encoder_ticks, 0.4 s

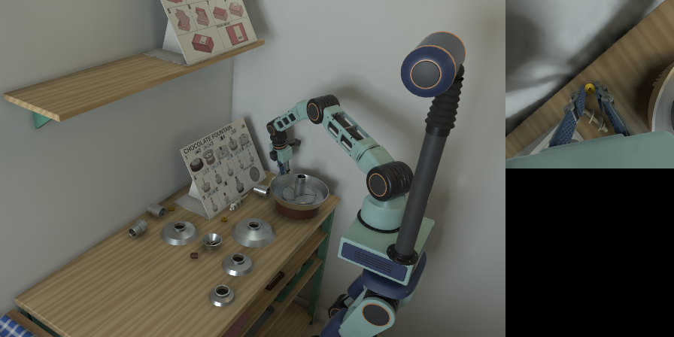R joints 26 68 -5 61 -15 51 97, 559 -375 811, -11 -25 -96, -90 43 0, 23. Torso joints 399. Base. Camera -223 1291 1897, 43 -75 -50, -85 -53 6
2346,2824,1992,2745,1883,2623,3150,23,399,0,0,2048

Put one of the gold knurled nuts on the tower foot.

2353,2722,2007,2776,1876,2691,3132,12,400,0,0,2048
